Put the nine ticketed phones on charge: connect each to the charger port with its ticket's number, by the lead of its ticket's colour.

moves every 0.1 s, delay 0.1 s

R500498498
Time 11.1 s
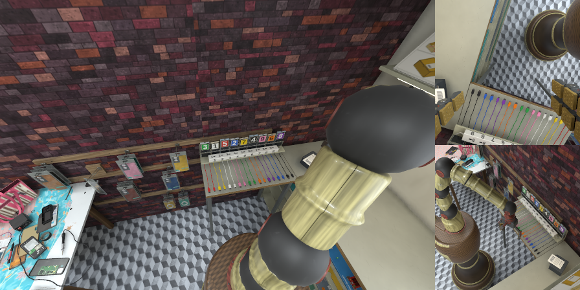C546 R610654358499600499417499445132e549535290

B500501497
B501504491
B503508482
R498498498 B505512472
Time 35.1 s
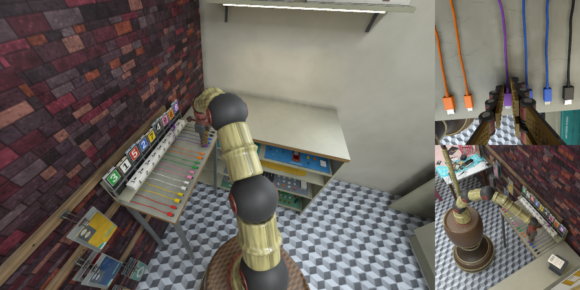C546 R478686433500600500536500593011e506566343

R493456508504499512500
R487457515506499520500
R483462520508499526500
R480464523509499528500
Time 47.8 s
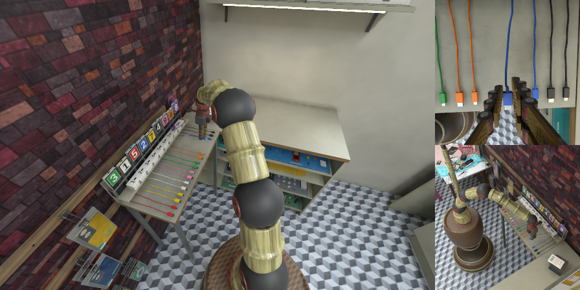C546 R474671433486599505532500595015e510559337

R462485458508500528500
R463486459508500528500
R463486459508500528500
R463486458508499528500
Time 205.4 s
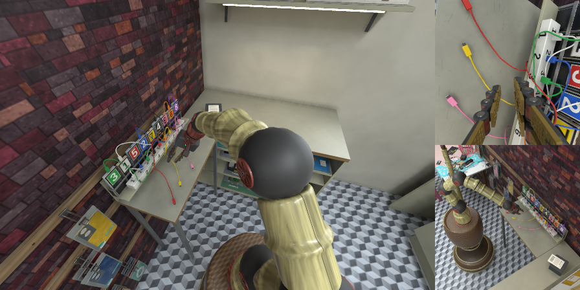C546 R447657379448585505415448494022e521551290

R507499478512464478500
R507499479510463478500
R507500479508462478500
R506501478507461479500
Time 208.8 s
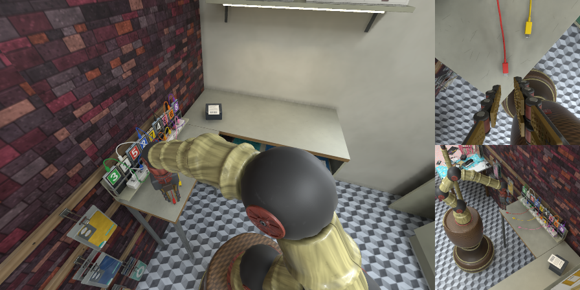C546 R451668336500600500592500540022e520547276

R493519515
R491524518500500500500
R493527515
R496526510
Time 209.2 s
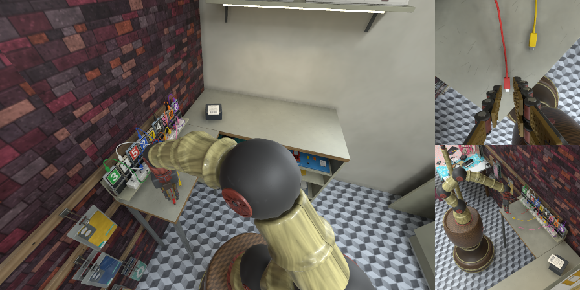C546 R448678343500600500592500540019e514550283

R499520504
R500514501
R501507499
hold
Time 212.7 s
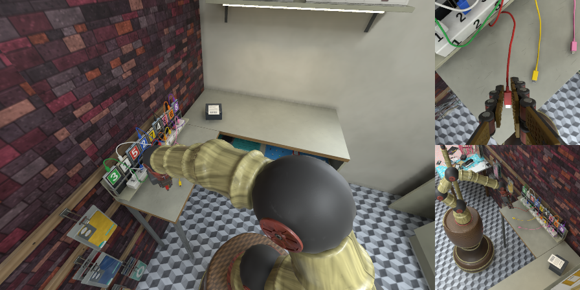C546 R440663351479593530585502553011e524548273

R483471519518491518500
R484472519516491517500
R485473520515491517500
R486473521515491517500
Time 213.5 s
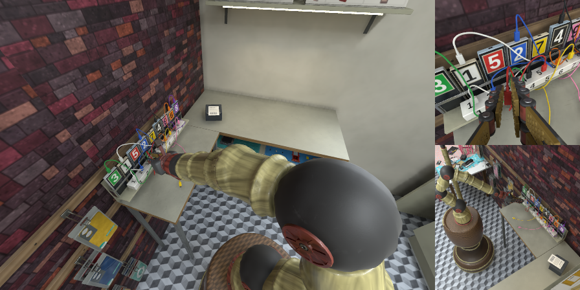C546 R426642371434550555567507574011e529543269

R480461535519484524500
R477472534518486521500
R471481527516486519500
R466493513510487513500
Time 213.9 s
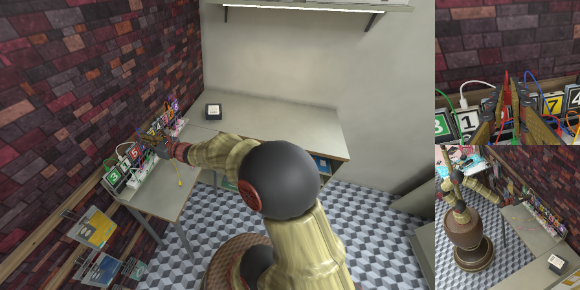C546 R415628385411511544544503590011e520552283

R468503498505490507500
R478506487502494503500
R490506484501497501500
R498503490
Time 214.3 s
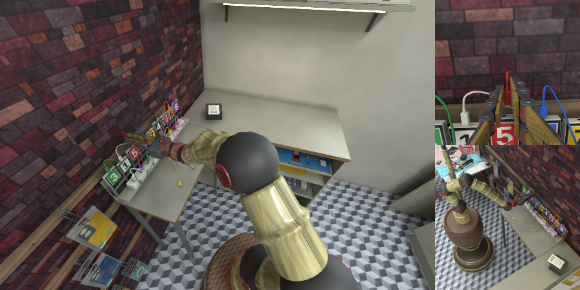C546 R404629383405500532532500595011e512558295

hold
hold
hold
hold
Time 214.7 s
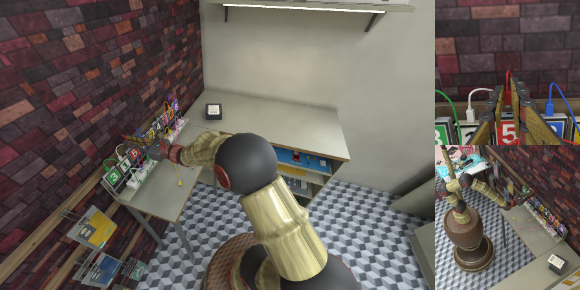C546 R403630382405500532532500595011e512559296

R501500501500499499500
R501503502
R501505502501500499500
R501505500
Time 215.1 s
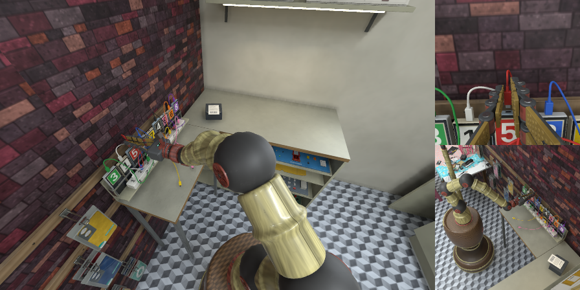C546 R403631383405501531531500595011e511559297

R501505499
R502505499
R502504500
hold
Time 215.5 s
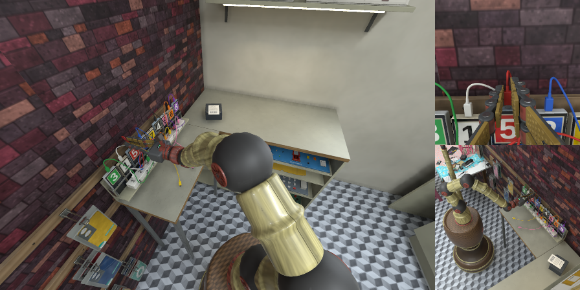C546 R403633383405500531531499595011e510560298

hold
R501505498499500499500
R501507497499499498500
R501508496
R501509497498500498500
R502511497
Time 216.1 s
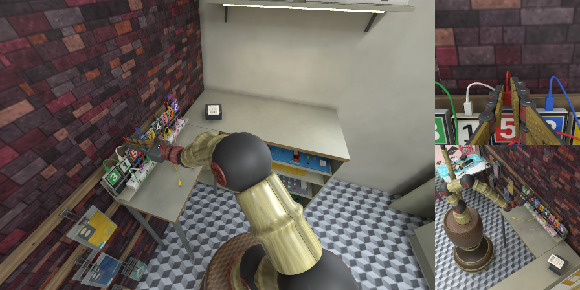C546 R402634383405500531531498595011e510561298

R502512498498500497500
R502513499
R502514499
hold
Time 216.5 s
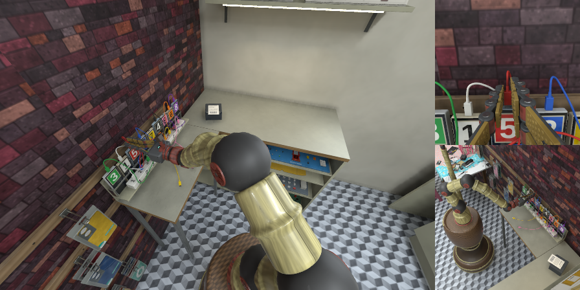C546 R402634383405500531531499595011e509561299

hold
R502506499499500498500
R502500499500500499500
R502498499
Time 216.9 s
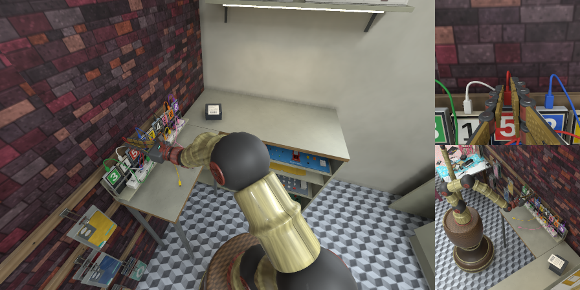C546 R402635383405500531531498595011e509561299

hold
hold
R502498499499500501511
hold
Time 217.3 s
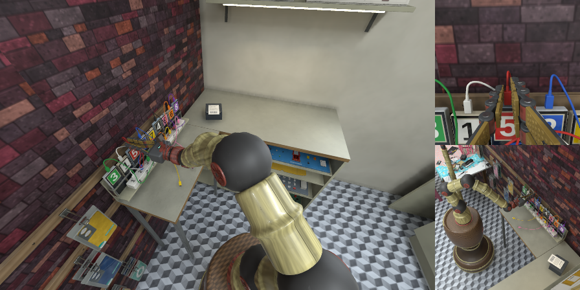C546 R403634383405501531531498595011e510561298

hold
hold
hold
hold
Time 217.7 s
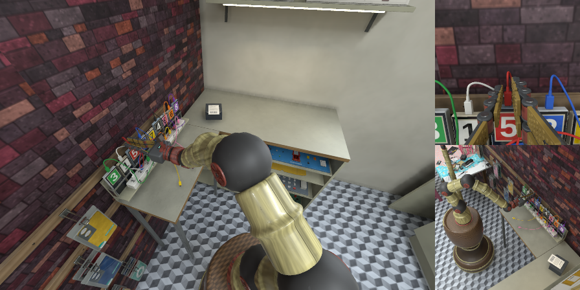C546 R403634382405500531531499595018e510561298

hold
hold
R506499499500501500500
R514497496500502500500
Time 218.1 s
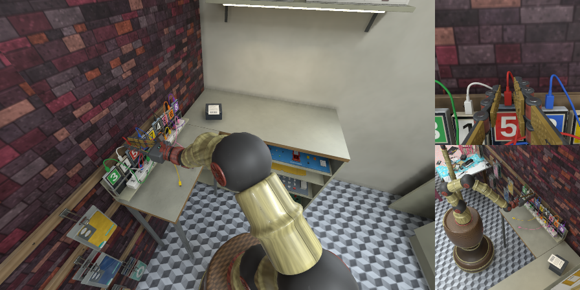C546 R403634383405500531531499595022e510561298

R524497492498504497500
R532498489494506493500
R532504488489508488500
R527511489484509484500
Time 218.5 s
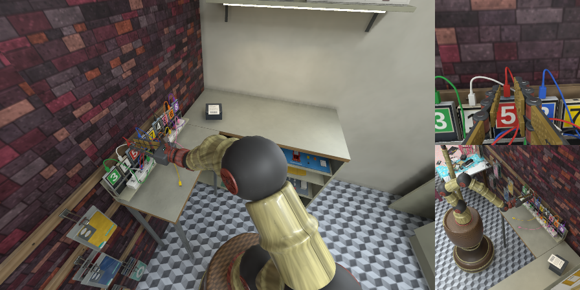C546 R412634379407506536536501593022e516557290

R522516491482511481500
R522519492483513479500
R523519491485515479500
R524519489487516479500
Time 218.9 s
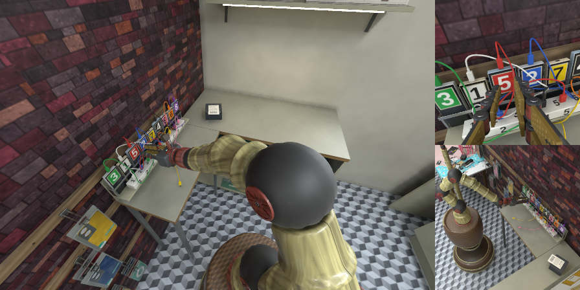C546 R422641376419538544552511585022e523548278

R525518489489517479500
R525519490490517479500
R522517491491516481500
R519516493491514483500
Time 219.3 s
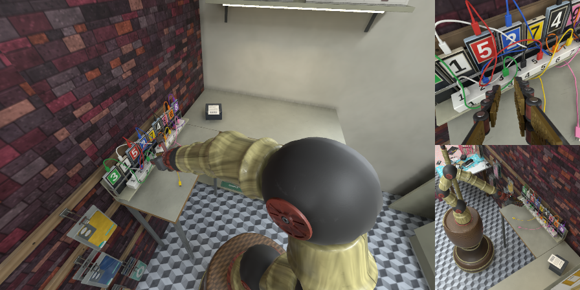C546 R432649371446566552573506568022e524539274

R516514493491512485500e481484515
R517514493488511486500e482493515
R519514491485512485500
R520515490481513485500
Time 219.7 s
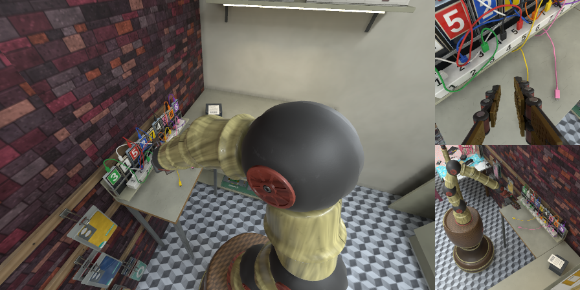C546 R440656368473583549584496553022e519533278

R519517490477512487500
R517514491475511490500
R518514490475511494500
R518513490478510497500
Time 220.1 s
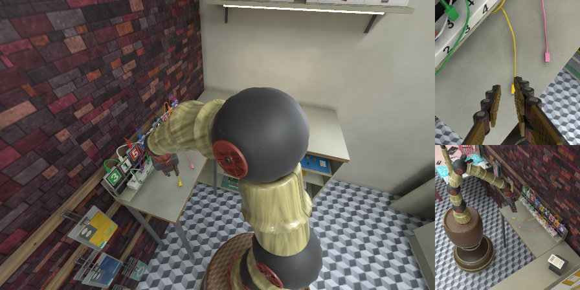C546 R447664364496597523592494540022e510534288

R517513491485507499500
R513509494492503500500
R508504496
hold
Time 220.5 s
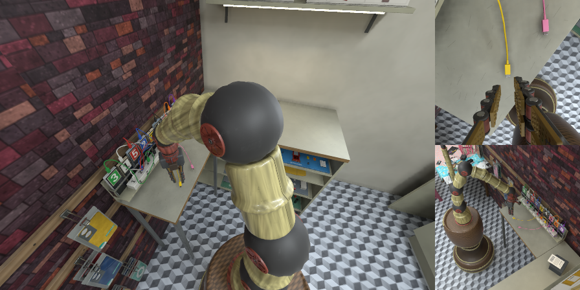C546 R453669359500600500595500530022e507536294

R501499500
hold
hold
hold
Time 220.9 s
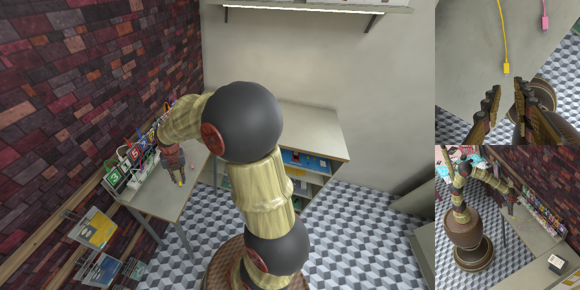C546 R454670359500600500595500531022e507536295

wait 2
R500504505500501500497
R498511511
R495520516500501500500
R494525519
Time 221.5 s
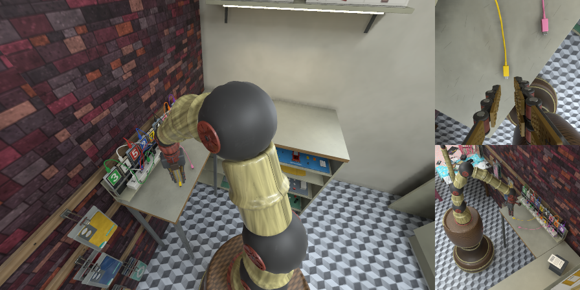C546 R453672362500600500595500530022e505537298

R496527516
R498525510
R500520504501501501500
R501514501
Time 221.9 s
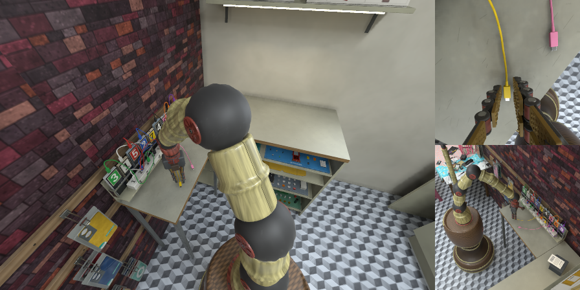C546 R451683368500600499596500529019e499543307

R501507500
hold
hold
R501501500500500500481
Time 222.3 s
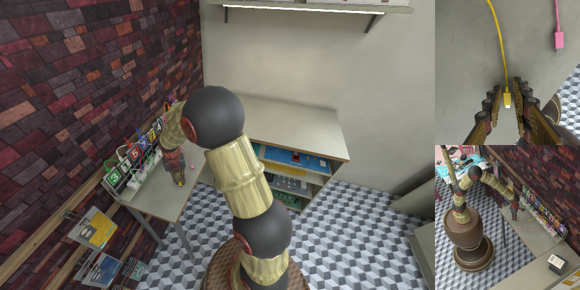C546 R451687368500600500596500528019e497544309

hold
hold
hold
R501500499
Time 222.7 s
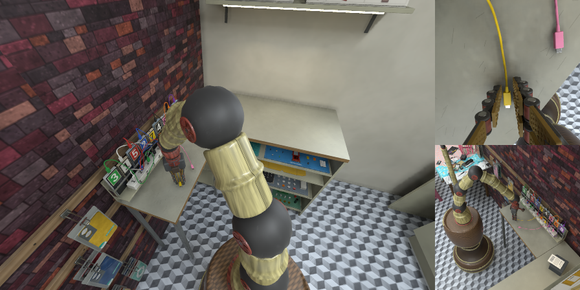C546 R451687369500600500596500528017e497544309

hold
hold
hold
R501494499
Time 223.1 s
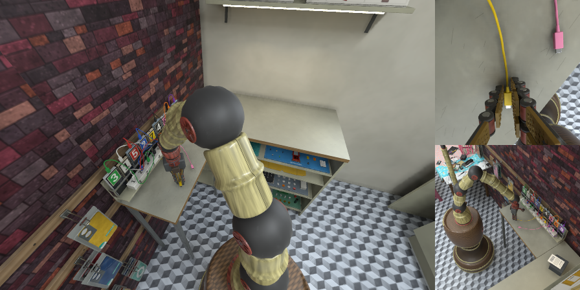C546 R451687368500600500596500529011e497544309

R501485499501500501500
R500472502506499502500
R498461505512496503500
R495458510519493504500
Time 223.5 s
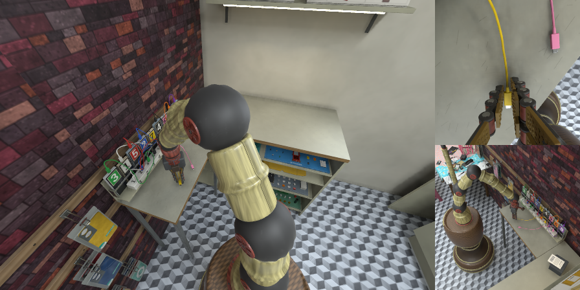C546 R451682368499600503596500529011e501542305

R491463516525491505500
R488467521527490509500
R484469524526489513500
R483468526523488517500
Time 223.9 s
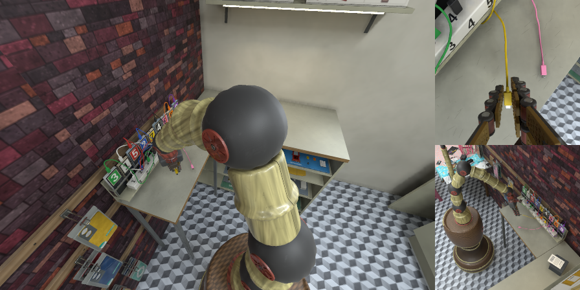C546 R447667376489593535592496540013e509535291

R482467529519487521500
R483466533517486523500
R484466537516485523500
R485467540516484522500
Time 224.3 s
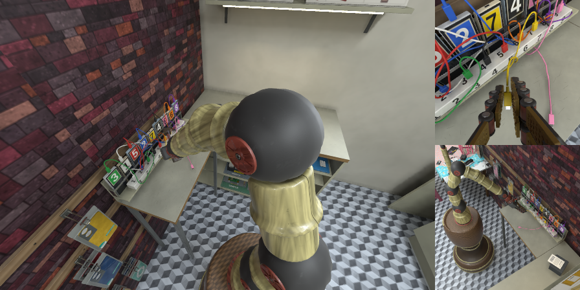C546 R439654388457572554583507556012e515534288

R487468541517483522500
R490470541518483521500
R491471541519484521500
R488473541520484520500
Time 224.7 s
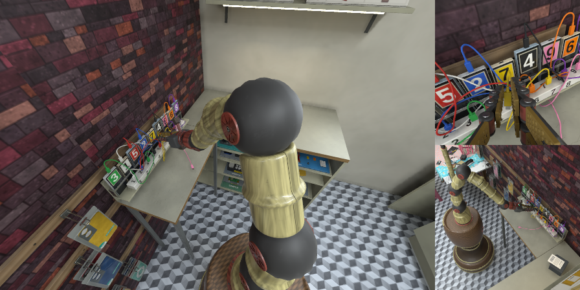C546 R432641404426541553563513577011e514537301

R484476539521484519500
R476485528518485516500
R468496512512488511500
R468504496507491506500
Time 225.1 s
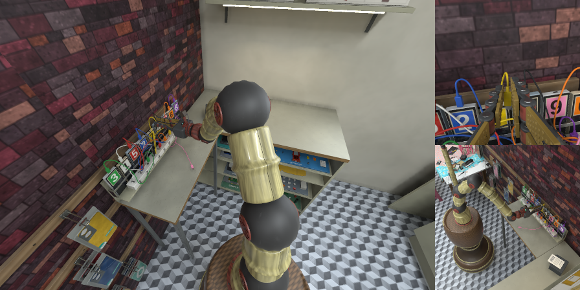C546 R424632419409507540540504591011e510549323

R478507485503495502500
R490506485501498501500
R498501491
hold
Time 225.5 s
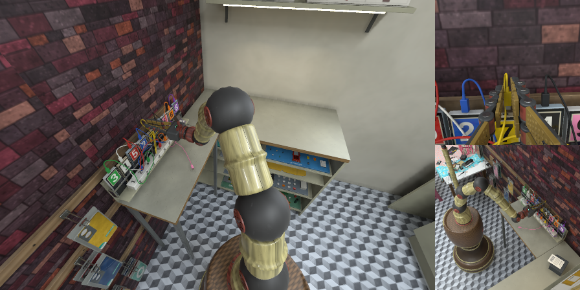C546 R415635415405500532532500595011e506555328

hold
hold
hold
hold
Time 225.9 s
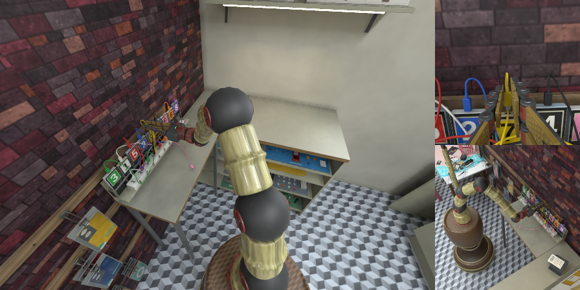C546 R415635415405500532532500595011e506555328

R500498498
hold
hold
hold
R501499499501499502500
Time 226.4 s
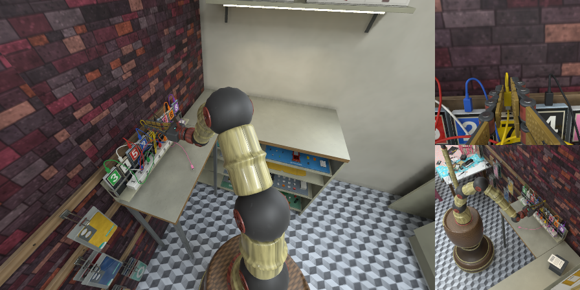C546 R414635415405500532532500595011e505555328

R501499499502498505500
R501500500503498508500
R501501500503498509500
R501500499503498508500
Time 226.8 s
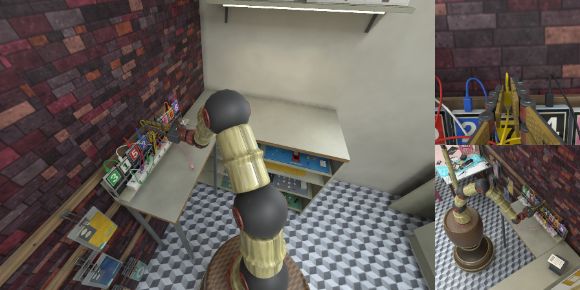C546 R414635415405492530530500595011e505558332

R502499498503498506500
R502499498502498504500
hold
hold
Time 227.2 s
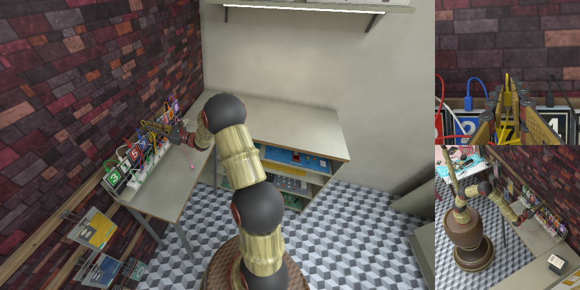C546 R415636414405484527527499596011e503563336

R500498499
hold
hold
hold
R499498499
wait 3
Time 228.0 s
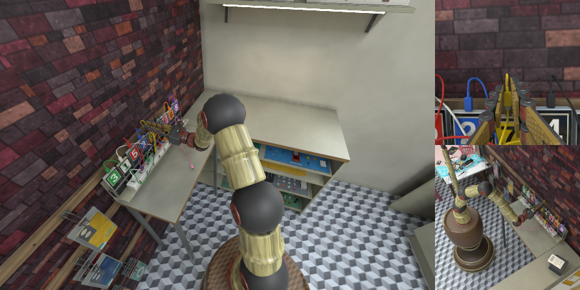C546 R414636414405484527527499596011e503563336

R503500503
R504502506500500501500
R503504505
R501504502
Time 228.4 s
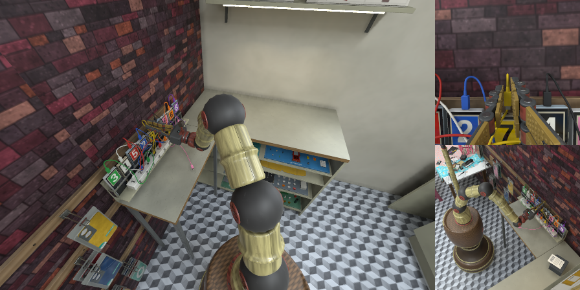C546 R415637416405483526527499596011e503564338

R501502499
hold
R500501495
R498501492
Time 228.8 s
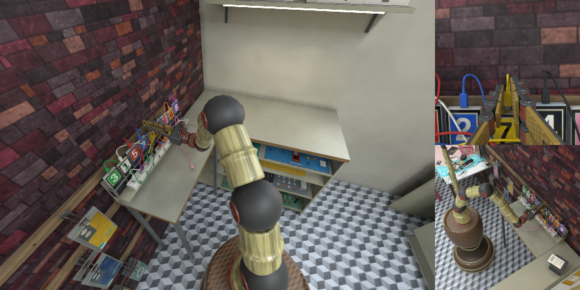C546 R415637416405482527527499596011e503565339

R497501490
R497501489
R498500492
hold
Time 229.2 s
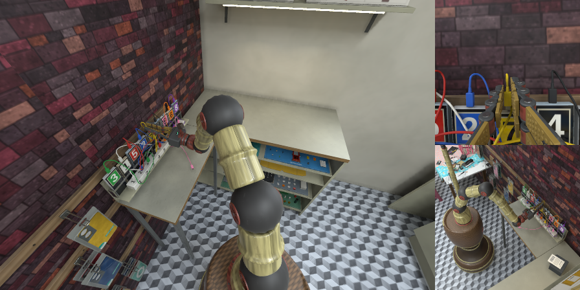C546 R414638413405483527527499596011e502564337

R502497502
R504497506
R503498505
hold
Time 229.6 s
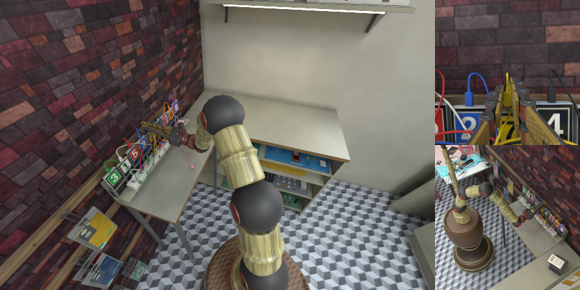C546 R415638415405483527527499596012e503564337

R500501499
R500503498
R500503498
hold
